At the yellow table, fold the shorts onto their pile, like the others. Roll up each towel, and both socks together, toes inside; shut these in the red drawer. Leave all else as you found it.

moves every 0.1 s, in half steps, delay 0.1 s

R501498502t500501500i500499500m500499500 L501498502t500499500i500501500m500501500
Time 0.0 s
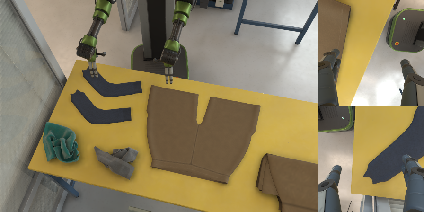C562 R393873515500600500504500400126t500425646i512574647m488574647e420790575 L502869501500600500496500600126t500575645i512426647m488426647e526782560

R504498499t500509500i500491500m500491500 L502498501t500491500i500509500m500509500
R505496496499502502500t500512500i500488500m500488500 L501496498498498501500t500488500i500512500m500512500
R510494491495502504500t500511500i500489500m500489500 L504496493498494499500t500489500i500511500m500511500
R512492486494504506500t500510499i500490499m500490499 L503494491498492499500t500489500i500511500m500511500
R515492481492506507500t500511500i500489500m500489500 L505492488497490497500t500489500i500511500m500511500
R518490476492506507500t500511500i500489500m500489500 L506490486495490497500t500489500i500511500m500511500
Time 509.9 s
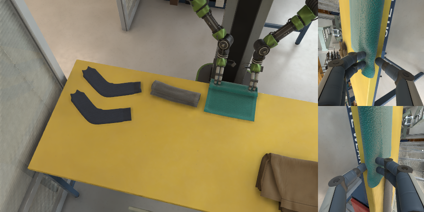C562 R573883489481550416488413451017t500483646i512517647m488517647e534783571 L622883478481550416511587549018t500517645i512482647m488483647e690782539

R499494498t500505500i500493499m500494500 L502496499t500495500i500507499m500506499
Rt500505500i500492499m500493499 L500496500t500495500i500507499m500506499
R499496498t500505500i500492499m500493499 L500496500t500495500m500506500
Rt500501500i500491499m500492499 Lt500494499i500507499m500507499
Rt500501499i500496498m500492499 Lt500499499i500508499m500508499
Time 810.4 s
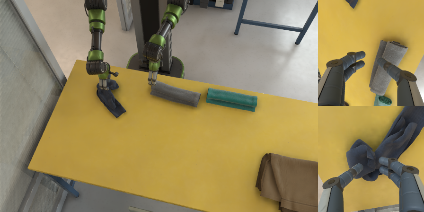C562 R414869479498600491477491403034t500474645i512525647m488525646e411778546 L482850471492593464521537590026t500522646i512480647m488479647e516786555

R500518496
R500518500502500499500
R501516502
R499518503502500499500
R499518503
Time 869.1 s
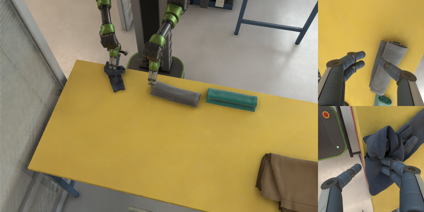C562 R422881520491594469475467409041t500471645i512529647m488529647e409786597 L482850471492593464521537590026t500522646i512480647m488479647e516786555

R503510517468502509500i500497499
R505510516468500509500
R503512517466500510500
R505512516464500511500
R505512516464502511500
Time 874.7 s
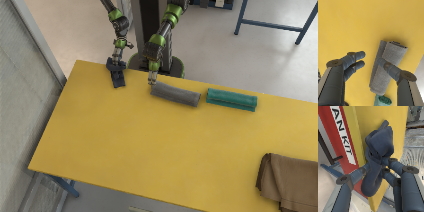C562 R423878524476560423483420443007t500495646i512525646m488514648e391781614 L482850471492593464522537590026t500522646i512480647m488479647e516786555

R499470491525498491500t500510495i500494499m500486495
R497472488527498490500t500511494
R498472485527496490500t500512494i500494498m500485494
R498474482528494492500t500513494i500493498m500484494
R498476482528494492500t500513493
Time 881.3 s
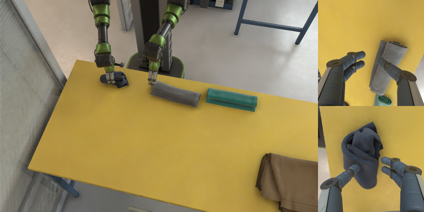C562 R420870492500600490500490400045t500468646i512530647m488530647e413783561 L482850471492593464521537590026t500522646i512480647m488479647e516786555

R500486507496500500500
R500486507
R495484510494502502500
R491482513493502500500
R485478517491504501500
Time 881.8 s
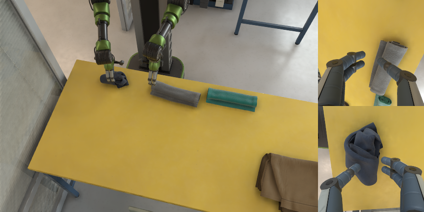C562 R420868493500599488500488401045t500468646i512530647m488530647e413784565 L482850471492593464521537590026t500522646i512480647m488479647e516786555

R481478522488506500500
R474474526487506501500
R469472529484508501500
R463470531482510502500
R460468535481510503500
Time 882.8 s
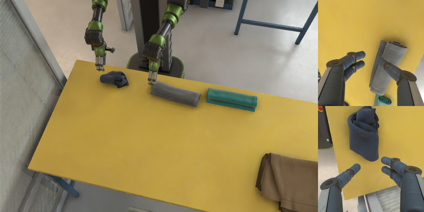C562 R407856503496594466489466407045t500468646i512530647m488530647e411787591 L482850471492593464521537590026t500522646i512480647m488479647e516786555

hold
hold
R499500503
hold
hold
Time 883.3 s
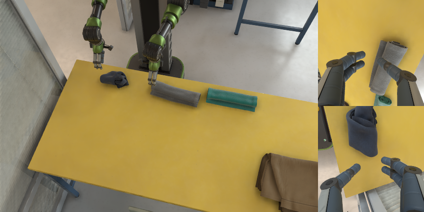C562 R405855504495593463487463408045t500468646i512530647m488530647e412786594 L482850471492593464521537590026t500522646i512480647m488479647e516786555

R506502501t500509500i500492500m500491500
R513504501503500501500t500513500i500488500m500488500
R521508499504498500500t500513500i500488500m500487500
R528510499507498500500i500492500
R534514497509496499500t500505498i500496499m500495499
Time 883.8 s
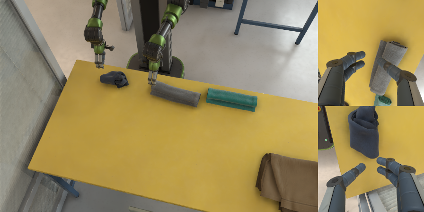C562 R407856504495594465488465407021t500481646i512519647m488519647e411786594 L482850471492593464522537590026t500522646i512480647m488479647e516786555

R538516497511496498500t500504500i500497500m500496500
R539518499511496498500t500504499i500497499m500497499
R537518498511496498500t500508497i500493498m500493498
R532518499511496498500t500501500i500499500m500499500
R531518500511498498500t500505498i500496499m500495499
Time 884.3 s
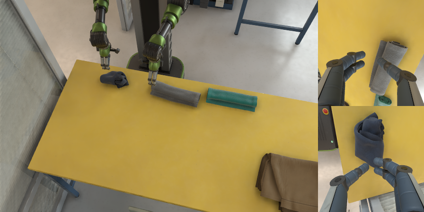C562 R415860504497596472490472405006t500489644i512513645m488512646e411787589 L482850471492593464521537590026t500522646i512480647m488479647e516786555

R528518499511498498500t500497502i500501501m500502501
R525518498511496498500t500502499i500498499m500498499
R522518498511496498500t500496502i500501501m500502501
R521520499511496498500
R520520502511496498500m500502501
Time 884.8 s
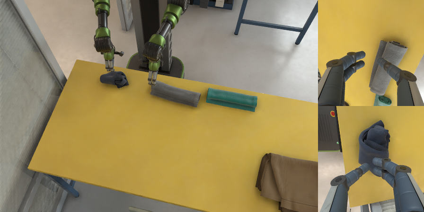C562 R420864503498598479492479402007t500488645i512512646m488511646e412787582 L482850471492593464521537590026t500522646i512480647m488479647e516786555

R519520500509496499500
R514520500509496499500
R512520500509498499500
R507522500509498499500
R504522500507500500500
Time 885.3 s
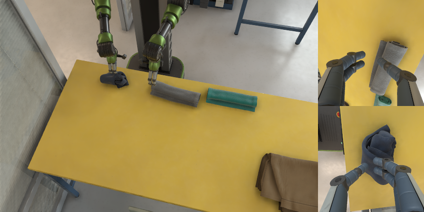C562 R423869503499599487494487401010t500486646i512513646m488513647e413786575 L482850471492593464521537590026t500522646i512480647m488479647e516786555

R502522499507500500500
R500522500507500500500
R501520497
R500516496504500500500
R500512496
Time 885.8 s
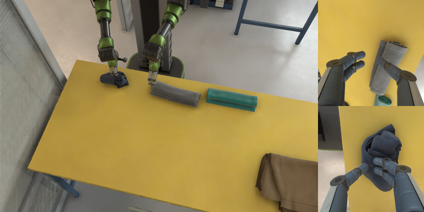C562 R424873503499600492495492401010t500486646i512513646m488513647e413785570 L482850471492593464521537590026t500522646i512480647m488479647e516786555

R498508494504500500500
R499504491
R500502488
R499500484
R498500482
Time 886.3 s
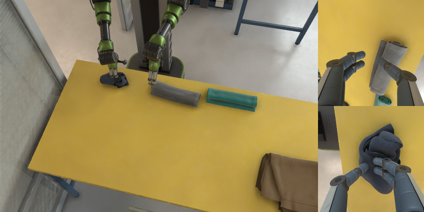C562 R424875501499600494495494400010t500486646i512513646m488513647e414784566 L482850471492593464521537590026t500522646i512480647m488479647e516786555

R498500482502500499500
R498500482
R499500479
R500500481
R500500481i500500501
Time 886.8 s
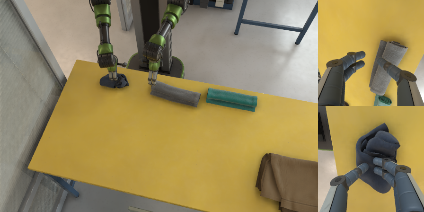C562 R423875497500600494494494400010t500486646i512513646m488513647e414783561 L482850471492593464521537590026t500522646i512480647m488479647e516786555

R499500484
R499500484
R499498484
R498498485
R498500485i500501500
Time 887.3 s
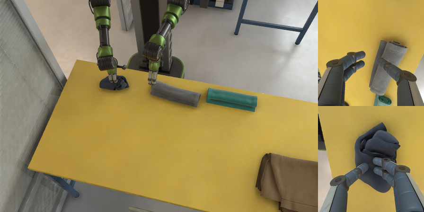C562 R423875493500600494495494400010t500486646i512513647m488513647e414782557 L482850471492593464521537590026t500522646i512480647m488479647e516786555

R499500484
R499500487
R499500487
R499498487i500501500
R499498487
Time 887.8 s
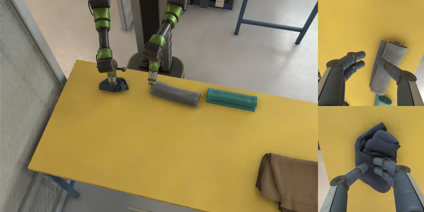C562 R423875489500600495495495400010t500486646i512513647m488513647e415780552 L482850471492593464521537590026t500522646i512480647m488479647e516786555

R500500488
R499500491
R500498493i500501500
hold
hold
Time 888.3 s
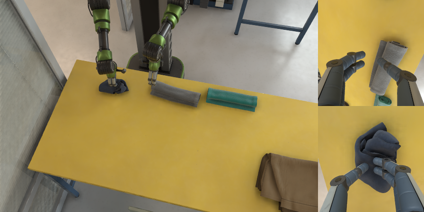C562 R423875487500600494495494400010t500486646i512513647m488513647e415779549 L482850471492593464521537590026t500522646i512480647m488479647e516786555

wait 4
R501496502t500492500i500509499m500509500
R501494502t500483500i500520499m500517500
R501488502498502501500t500476500i500530499m500524500
R501484502t500474500i500528500m500527500
R501480502496502500500t500473500i500526501m500528500
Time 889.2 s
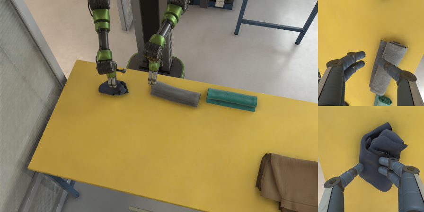C562 R423874487500600494494494400040t500471646i512530646m488527647e415779549 L482850471492593464521537590026t500522646i512480647m488479647e516786555

R500478500496502500500t500473500i500524501m500528500
R500478500t500479499i500518500m500521499
R502482499498504501500t500488499
R502486499498504501500
R502488499498504501500m500502500
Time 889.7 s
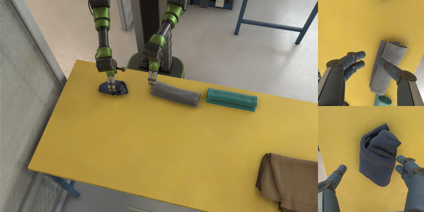C562 R423870486499600492493492401110t500435646i512563647m488563647e414780553 L482850471492593464521537590026t500522646i512480647m488479647e516786555

R502492499497504499500
R502492499
R502494499497504499500
R500494500498504501500
R500496500500504500500
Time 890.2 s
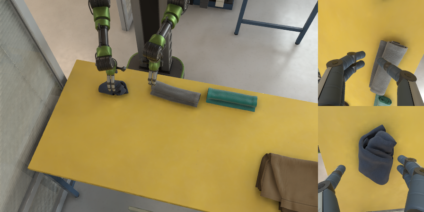C562 R424869486499600491490491401113t500434645i512564647m488565647e414781554 L482850471492593464521537590026t500522646i512480647m488479647e516786555

R502496499500504500500
R501496497500504500500
R501496497498504501500
R502496499498504501500
R502496499498504501500
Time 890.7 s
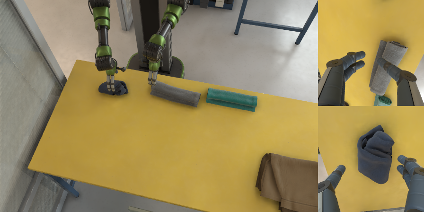C562 R424868485498600490487490401113t500434645i512564647m488565647e414781554 L482850471492593464521537590026t500522646i512480647m488479647e516786555

R502498499499504498500
hold
R500500500500502500500
hold
R500500500500502500500
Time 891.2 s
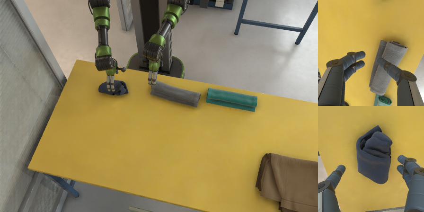C562 R424868484498599490484490402113t500434645i512564647m488565647e414781553 L482850471492593464521537590026t500522646i512480647m488479647e516786555

R502502499
R502504499
R501506502
R501508502
R501508502500502500500
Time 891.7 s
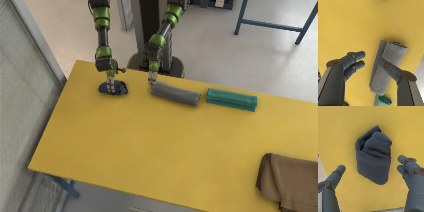C562 R424869484498599490484490402113t500434645i512564647m488565647e414780553 L482850471492593464521537590026t500522646i512480647m488479647e516786555

R500508500
R501508502
R501510502
R501510502
R501510502
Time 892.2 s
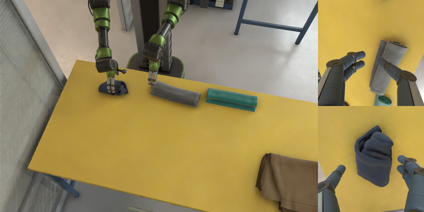C562 R424871484498600490483490402113t500434645i512564647m488565647e415780551 L482850471492593464521537590026t500522646i512480647m488479647e516786555

R499510503
R498510501
R498510501
R500512500
R501512502
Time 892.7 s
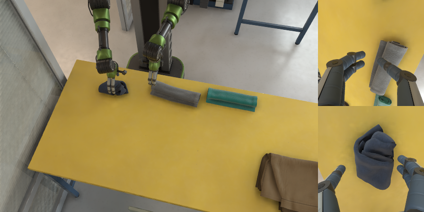C562 R424873484498600490483490402113t500434645i512564647m488565647e415779550 L482850471492593464521537590026t500522646i512480647m488479647e516786555

R501514502
R499514503
R499514503
R499514503
R501514502
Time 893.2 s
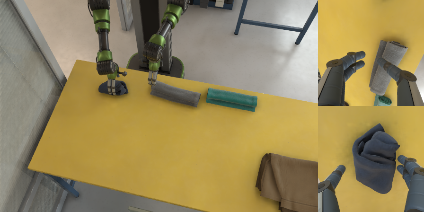C562 R424877484498600490483490402113t500434645i512564647m488565647e415778548 L482850471492593464521537590026t500522646i512480647m488479647e516786555

R501512502
R501510502
R499508503
hold
hold
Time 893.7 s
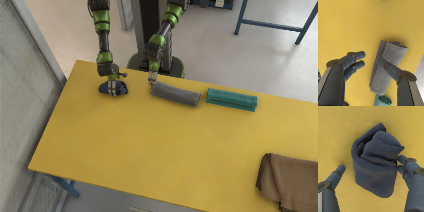C562 R424879484498600490483490402113t500434645i512564647m488565647e415777546 L482850471492593464521537590026t500522646i512480647m488479647e516786555

hold
R501494502 L498498501501500502500t500504500i500496500m500496500
R501490502 L497498502500500504500t500512500i500488500m500488500
R501486502498500501500 L495496503501500509500t500520500i500480500m500480500
R499480503 L495494503502502511500t500523500i500476500m500477500
R499476503 L490492504501502513500
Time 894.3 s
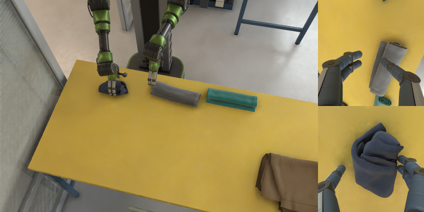C562 R424878484498599490483490402113t500434645i512564647m488565647e415778548 L481849471489593464520537590054t500537646i512466647m488465647e516786556

R499470503497500499500 L488492503502502515500
R499468503 L486494504505502518500m500496499
R498468504 L487494501505504518500
R498468504498500501500 L485496502506504520500
R498468504497502502500 L483496504506502520500
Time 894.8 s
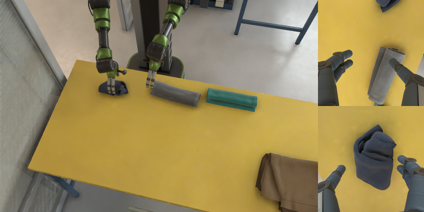C562 R424872484498599489483488402113t500434645i512564647m488565647e415780552 L479848472479592466518537591080t500549646i512452647m488452647e517786556

R498468504496502500500 L484498505506502520500
R498468504496500500500 L483498506505502518500
R496472505496500500500 L483498506505502518500
R494472506496500500500 L480498506507502519500
R492472505496500500500 L480500506507504519500
